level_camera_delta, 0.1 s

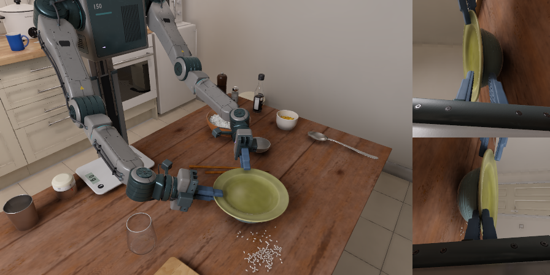R 41 553 559, 95 29 12, 28 -96 3, 4. L 133 554 672, 3 30 -95, -1 96 30, 24. Camera 631, 1 55 84, 100 -2 0

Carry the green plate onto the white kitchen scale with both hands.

R499502500500500501496 L501500500500500500476
